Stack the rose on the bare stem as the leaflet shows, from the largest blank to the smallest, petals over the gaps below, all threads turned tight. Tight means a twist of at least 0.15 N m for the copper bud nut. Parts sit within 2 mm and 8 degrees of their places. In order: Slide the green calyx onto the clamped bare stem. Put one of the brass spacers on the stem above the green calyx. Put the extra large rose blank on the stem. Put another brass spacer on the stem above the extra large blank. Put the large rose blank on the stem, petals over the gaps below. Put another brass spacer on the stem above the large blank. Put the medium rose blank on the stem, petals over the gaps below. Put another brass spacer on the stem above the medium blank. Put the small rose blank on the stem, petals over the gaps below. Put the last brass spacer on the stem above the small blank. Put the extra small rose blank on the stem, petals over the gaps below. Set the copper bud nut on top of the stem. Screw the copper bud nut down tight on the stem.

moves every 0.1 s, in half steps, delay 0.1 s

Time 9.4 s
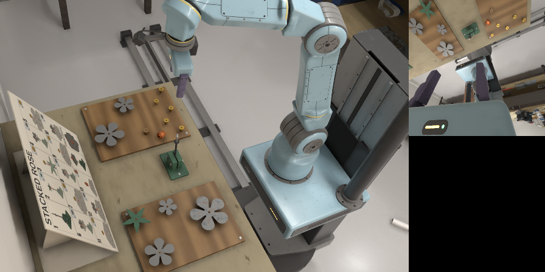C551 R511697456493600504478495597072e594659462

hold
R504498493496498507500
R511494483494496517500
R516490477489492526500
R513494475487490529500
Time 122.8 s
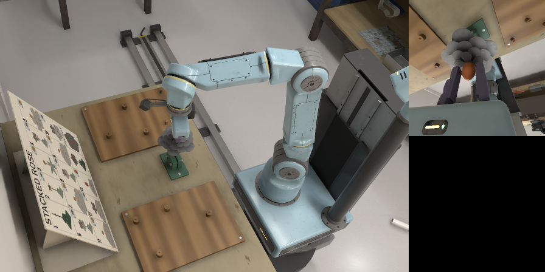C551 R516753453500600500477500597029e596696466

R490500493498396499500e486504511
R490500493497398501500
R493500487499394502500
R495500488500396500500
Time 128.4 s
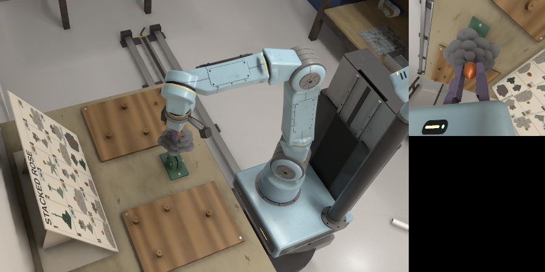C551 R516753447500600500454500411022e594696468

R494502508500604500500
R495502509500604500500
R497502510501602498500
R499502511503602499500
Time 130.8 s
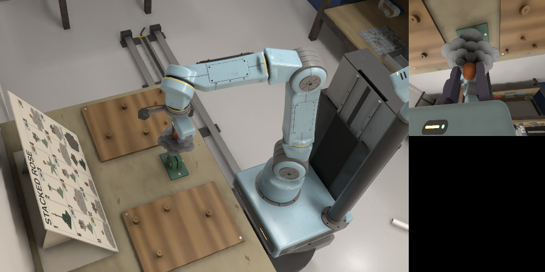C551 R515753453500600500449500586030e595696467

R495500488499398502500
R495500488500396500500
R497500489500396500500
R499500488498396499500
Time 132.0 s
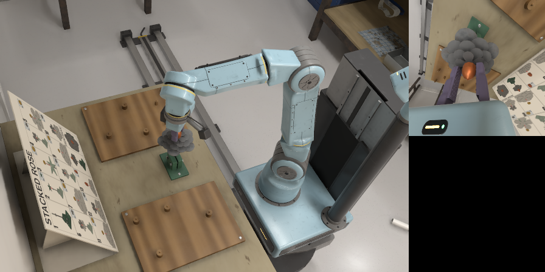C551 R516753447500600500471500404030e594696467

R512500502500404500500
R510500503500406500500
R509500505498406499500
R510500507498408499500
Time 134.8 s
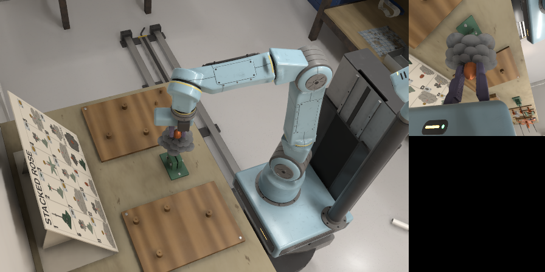C551 R520753450500600500600500498021e599695467

R496500491503594499500
R495500493503594499500
R495500493500594500500
R492500494500596500500
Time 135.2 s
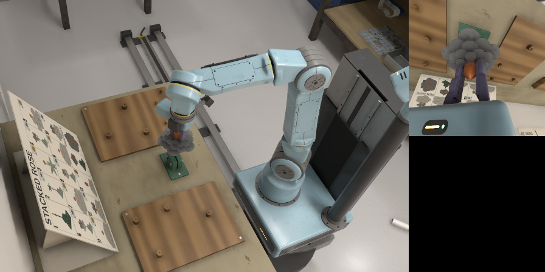C551 R519753448500600500575500434021e597696467

R491500495500596500500
R490500497503598499500
R489500499503600499500
R491500500502596501500
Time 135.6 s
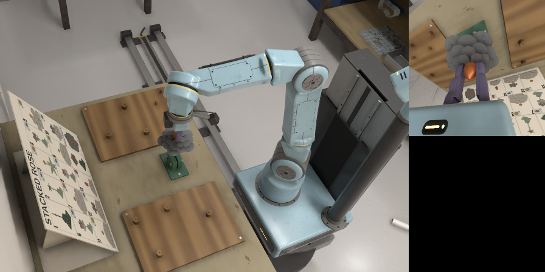C551 R517753447500600500512500401021e596696467

R490500502502596501500
R491502504501600498500e489502508
R493502505501602498500e491502509
R494502508503602499500
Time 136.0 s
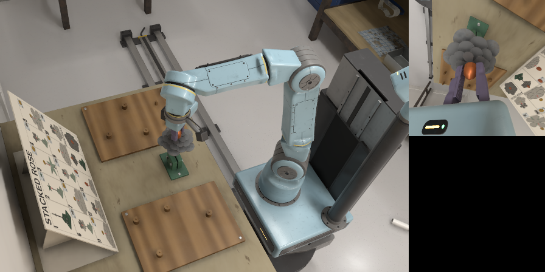C551 R515753448500600500442500419021e594696467

R494502508503604499500
R495502509501604498500
R497502510500602500500
R500502509502600501500
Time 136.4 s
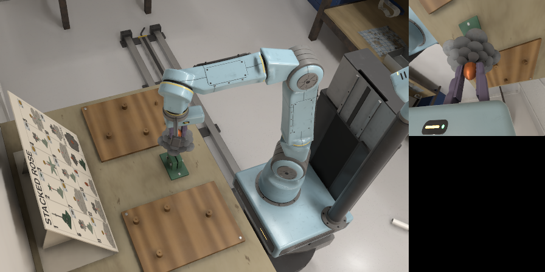C551 R514753449500600500402500483021e593696468

R502502510503600499500
R503502508501602498500
R505502507500602500500
R506502505502604501500
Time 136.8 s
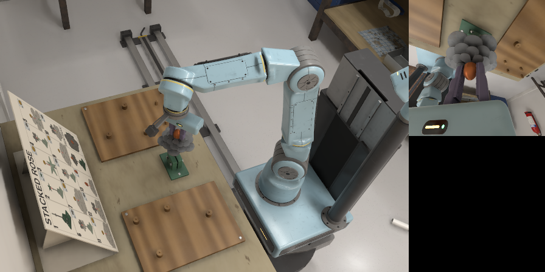C551 R515753451500600500416500555021e594696467

R507502504502602501500
R508502502502600501500
R508502502500598500500
R507502499500576500500
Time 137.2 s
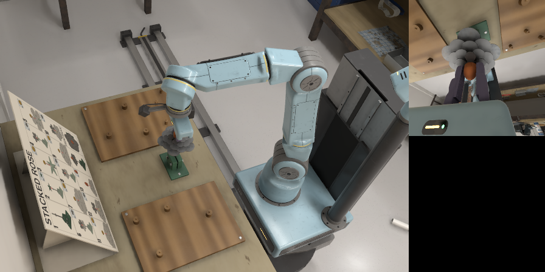C551 R516753453500600500478500598021e596696466

R503502499501536498500
hold
R500502500500500500500
hold
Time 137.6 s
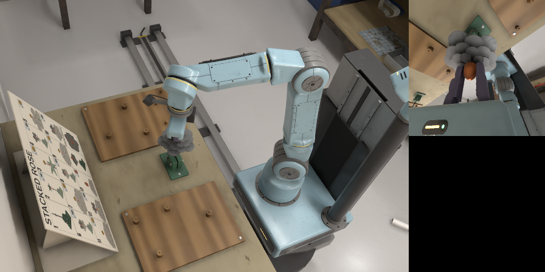C551 R517753453500600500513500599021e597696466

hold
R501502503500500500510
R500500504500494500508
R495500504500458500500
R490500502500420500500
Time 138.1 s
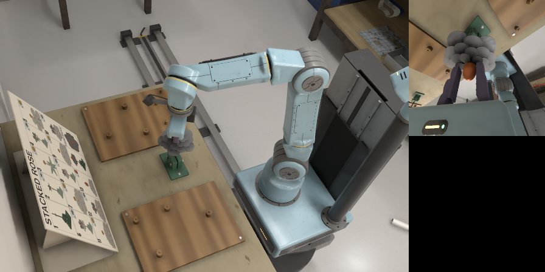C551 R517753453500600500507500600029e597696466

R488500498499402502500
R488500496497396501500
R490500493498398499500e486502509
R491500491500396500500e486502511
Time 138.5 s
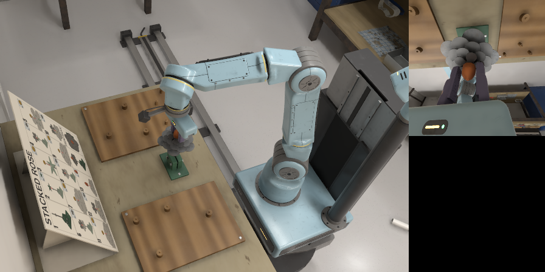C551 R515753453500600500439500579029e595696466

R494500490500396500500
R495500488498396499500
R497500487498396499500
R499500488499396502500
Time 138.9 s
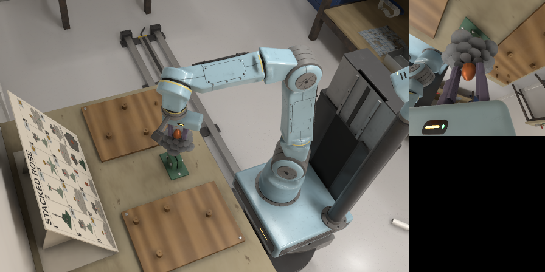C551 R513753450501600500401501513029e592697468

R502500488499396502500
R506500489498398499500
R507500490498398499500
R509500491500400500500
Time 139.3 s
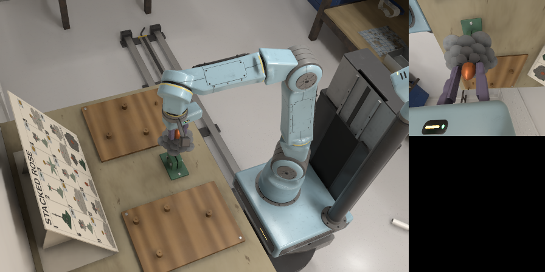C551 R514753448500600500421500439029e592697468

R510500494499402502500
R512500495497402501500
R511500497500402500500
R512500499500400500500
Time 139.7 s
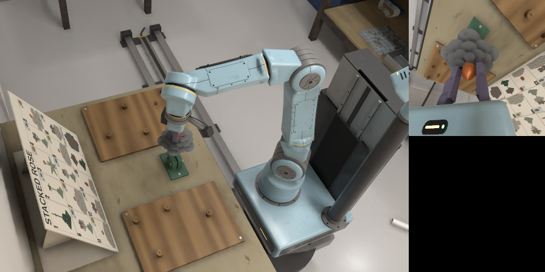C551 R516753447500600499482500402029e594696467

R512498502500402500500
R512498504500406500500
R509500505498404499500
R508502506497404501500
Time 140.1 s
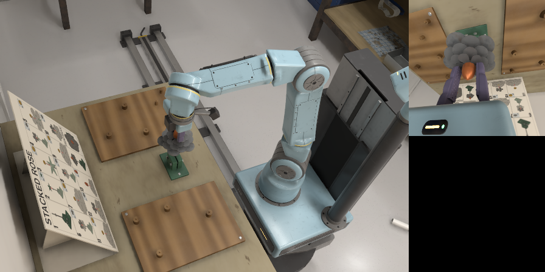C551 R519753447500600500553500415029e597696467

R507500508497406501500
R506498510499406502500
R503500511500406500500
R503500511500406500500
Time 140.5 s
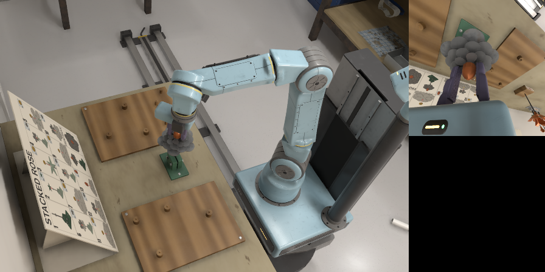C551 R520753449500600500595500470029e599695466

R501500512497406501500
R496500512497404501500
R493500510500402500500
R493500505500430500500
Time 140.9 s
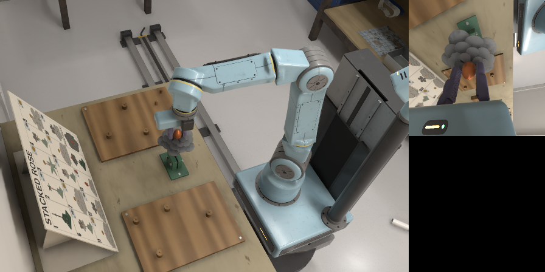C551 R520753451500600500592500540029e599695466

R497500501500472500500
R500500500500494500500
R500500500
R500500500500500500483
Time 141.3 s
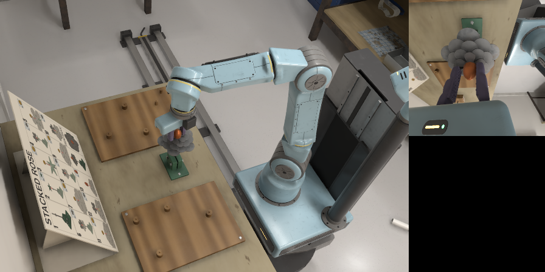C551 R519753452500600500581500559029e598695467

hold
hold
hold
hold
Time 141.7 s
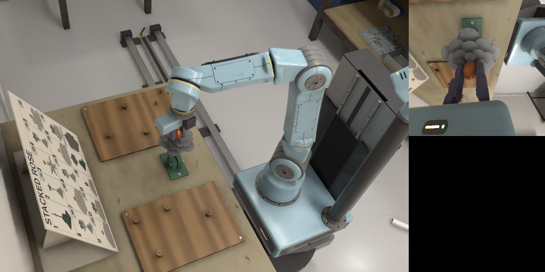C551 R519753452500600500580500559022e598695467

hold
R502500501500502500500
R501500498500528500500
R503500495500566500500
R502500492500588500500
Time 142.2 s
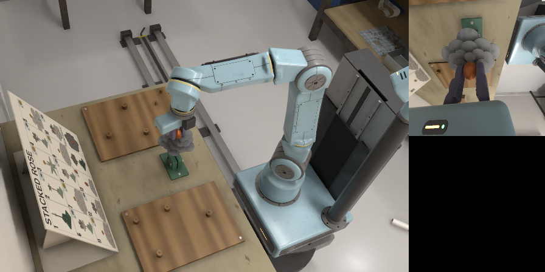C551 R519753451500600500585500552021e598695467

R502500492500594500500
R500500491502594501500
R498500490503596499500
R497500492501596498500
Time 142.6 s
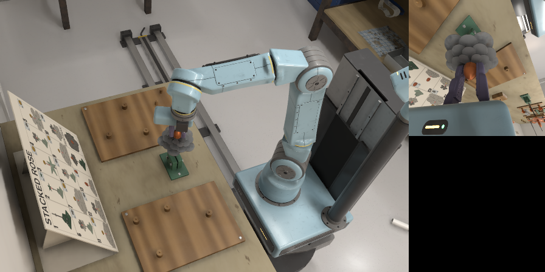C551 R520753450500600500599500487021e599695466

R496500491500596500500
R495500493500594500500
R492500494501596498500
R491500495503596499500
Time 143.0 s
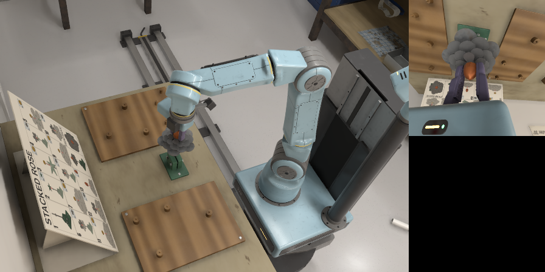C551 R519753448500600500566500425021e598696466

R490500497503600499500
R490500497502598501500
R491500500500600500500
R490500502500600500500
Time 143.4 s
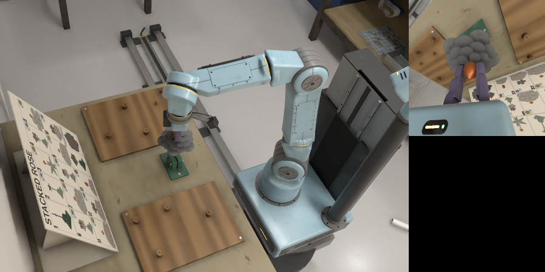C551 R517753447500600500499500400021e595696466

R492500503501598498500
R491502504501600498500
R493502505503600499500
R494502508503602499500
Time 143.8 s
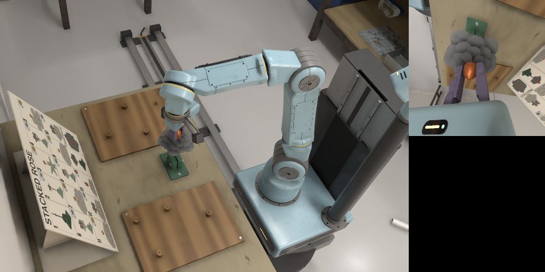C551 R515753448500600499431500427021e594696466

R495502509501602498500e495502506
R498502508501604498500e496500507
R500502509501606498500
R500502509503604499500
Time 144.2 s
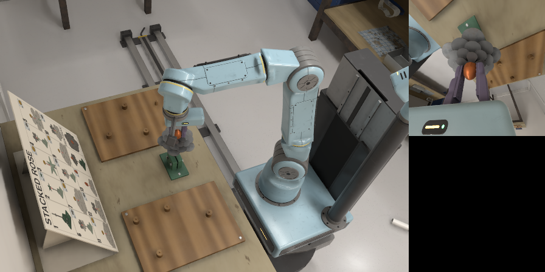C551 R514753450500600500400500495021e593696467

R503502508503602499500
R505502507500604500500
R506502505500602500500
R506502505502600501500
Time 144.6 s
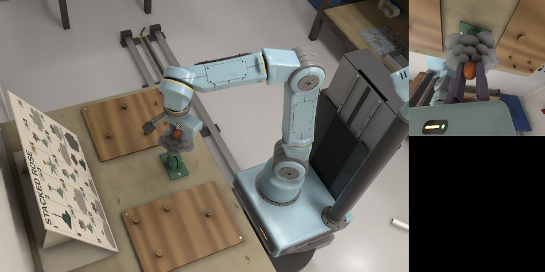C551 R515753452500600500426500567021e594696466

R507502504502600501500
R508502502502598501500
R507502499503584499500
R503502499503546499500
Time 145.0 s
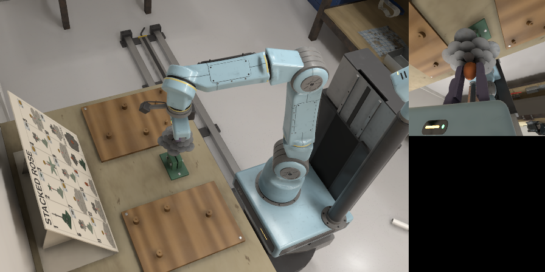C551 R517753453500600499491501600021e596696466

hold
R500502500500502500500
hold
hold
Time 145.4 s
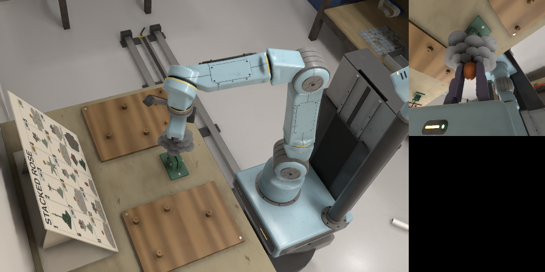C551 R517753453500600500512500599021e597696466

R499502502500498500510
R500502504500492500508
R495500504500458500500
R490498502499420502500
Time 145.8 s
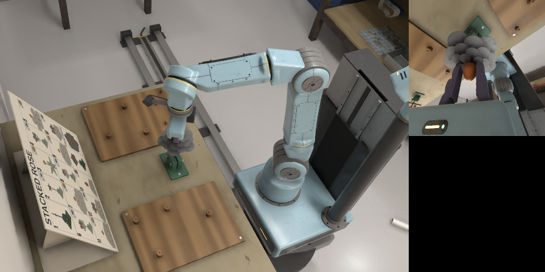C551 R517754453500600500510500600030e597696466

R488500498499402502500
R489500494500400500500
R490500493498398499500
R491500491498398499500
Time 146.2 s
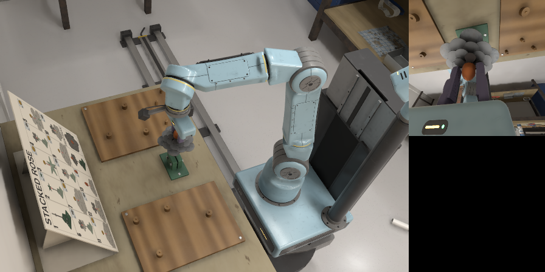C551 R515754453500600500447500585029e595696466

R494500490500398500500
R497500489500398500500
R498500490498402499500
R499500488498400499500e495502509
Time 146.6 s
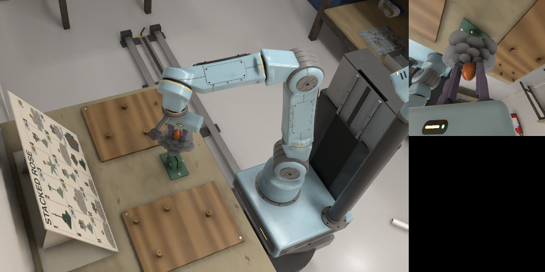C551 R514753451500600500403500524029e593696466

R502500488497400501500
R505500491499400502500
R506500489500400500500
R507500490500400500500
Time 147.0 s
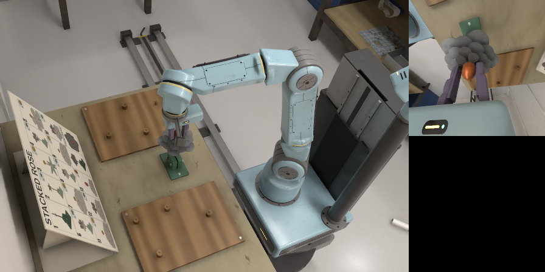C551 R514754448500600500413500451029e593696467

R510500494498398499500
R512500495498398499500
R511500497499400502500
R512500499499402502500
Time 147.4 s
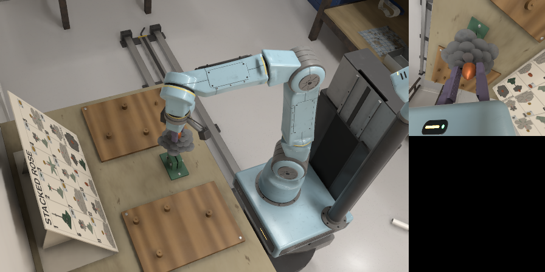C551 R516754447501600500470500404029e594696467

R512498502500404500500
R510500503498404499500
R511500506497404501500
R508500506499406502500
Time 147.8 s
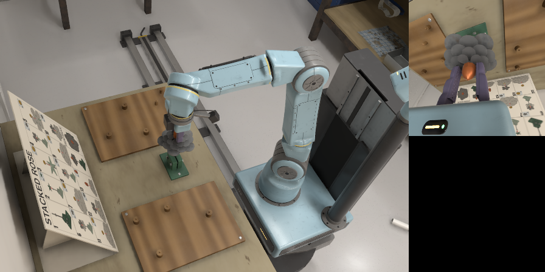C551 R518753447500600500542500409029e597696466

R507500508499404502500
R506500510500404500500
R505500512500404500500
R501500512500404500500
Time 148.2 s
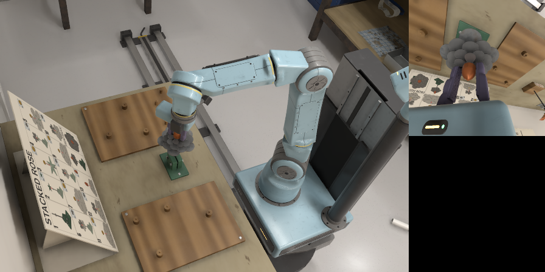C551 R520754449500600500591500460029e599695466

R496500512497402501500
R495500509497414501500
R497500505500452500500
hold
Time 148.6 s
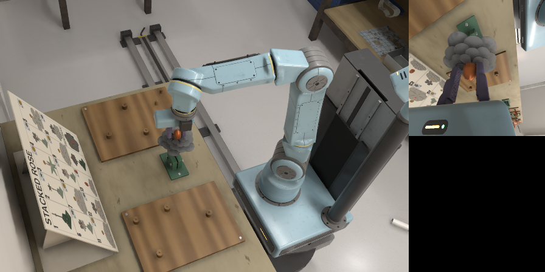C551 R520754451500600500596500528029e599695466

hold
hold
R501500498500500500483
hold
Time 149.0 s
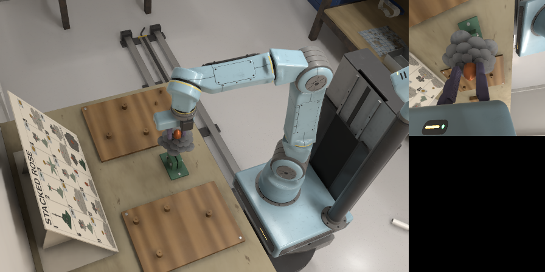C551 R520754451500600500594500534029e599695466

R500500500
hold
hold
hold
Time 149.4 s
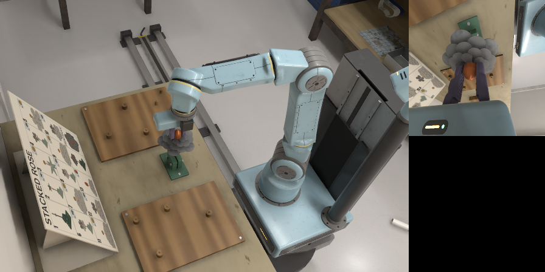C551 R519754451500600500594500534022e599695466

R500500500500512500500
R500500496500548500500
R499500493500578500500
R500500491500592500500
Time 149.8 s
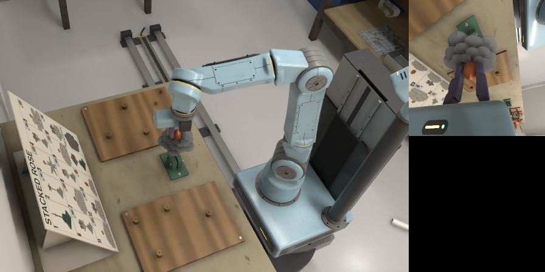C551 R520754450500600500599500510022e599695466

R497500492503592499500
R496500491503594499500
R495500493500596500500
R492500494500598500500
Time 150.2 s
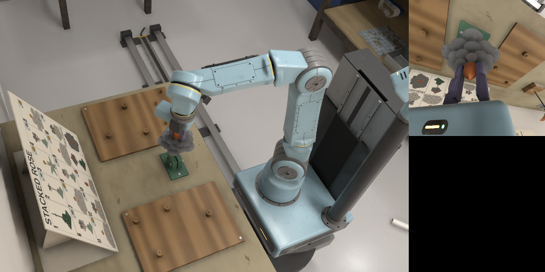C551 R519754448500600500583500444022e598695466

R492500494501598498500
R491500495503598499500
R490500497502598501500e489502508
R491502500502598501500
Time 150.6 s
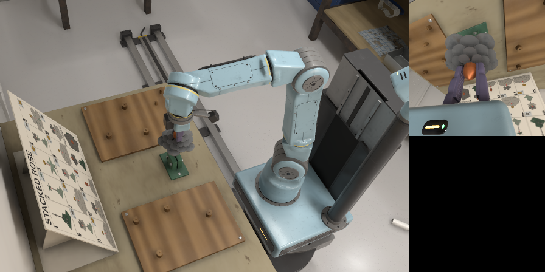C551 R518754447500600500524500403022e596696466

R490502502500598500500
R492502503501598498500
R491502504501602498500
R493502505501600498500
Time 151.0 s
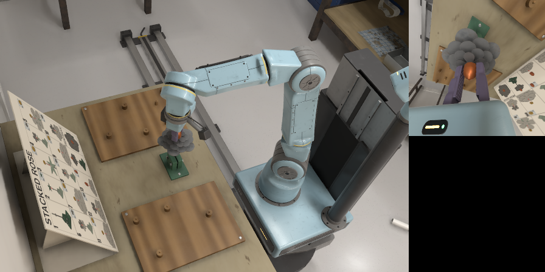C551 R516754448500600500452500412022e594696467

R494502508503602499500
R495502509503604499500
R497502510501602498500
R498502508501602498500
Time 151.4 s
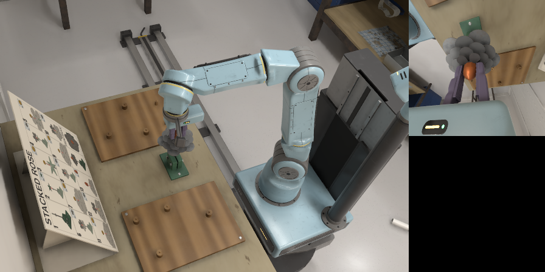C551 R514754449500600500404500471022e593696467

R500502509501602498500
R503502508501606498500
R504502509503604499500
R503502506503584499500
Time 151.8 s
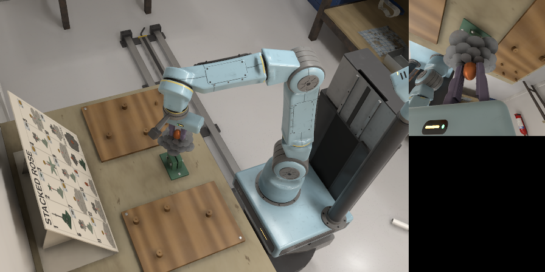C551 R514754451500600500411500545022e594696466

R503502504500544500500
hold
R500502500500502500500
hold
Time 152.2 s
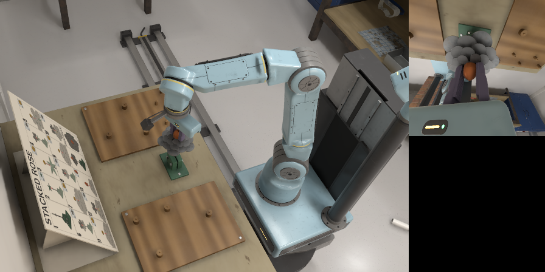C551 R515754452500600500427500569022e594696466

hold
R503502499500530500500
R507502499500558500500
R509500500500570500500
R507500499501564498500
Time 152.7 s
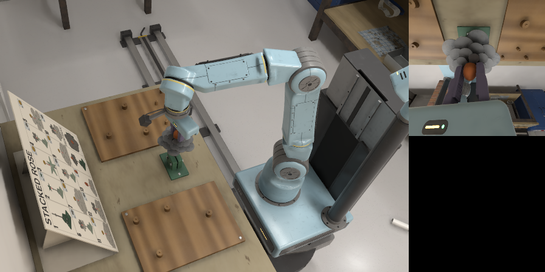C551 R515754452500600500444500583022e595696466

R505500498501540498500
hold
hold
R502500496
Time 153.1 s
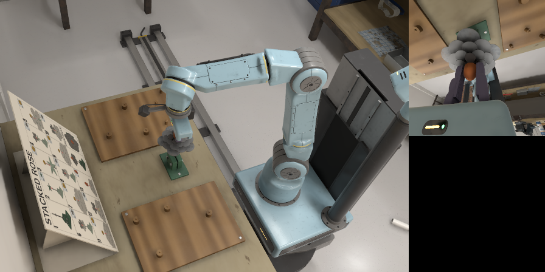C551 R516754453500600500471500596021e596696466

R502500496500500500540
R500502500500500500540
R498500504500500500540
R498488504500500500540
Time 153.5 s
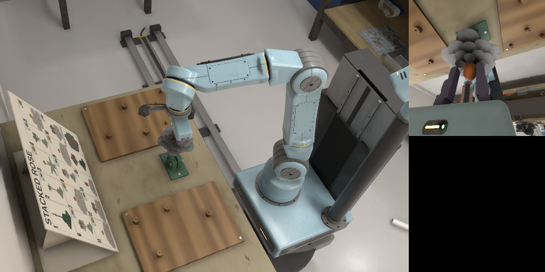C551 R516754453500600500472500596039e596696466

R499472506499500502500
R503458504497498505500
R504452500496498512500
R507456499494498520500
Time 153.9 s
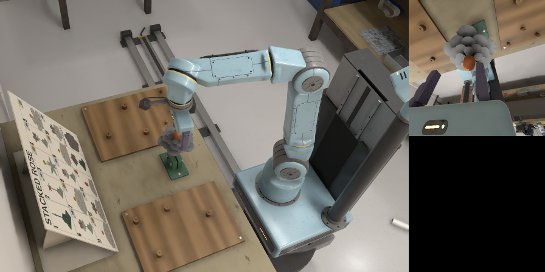C551 R516747454498600499471500596072e597696466

R509466500491498527500
R513472500489498530500
R516474499490498533500
R521476499491498531500e575500480
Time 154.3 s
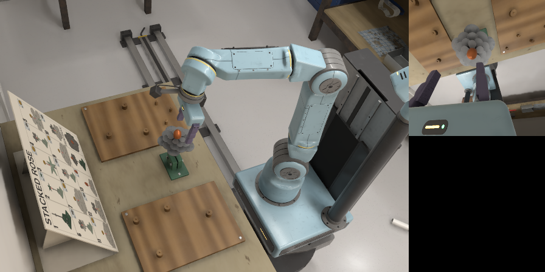C551 R518740453477597492470501595072e609694465

R522478500489498530500
R524482501489498530500
R524486501489498530500
R526488502491498531500
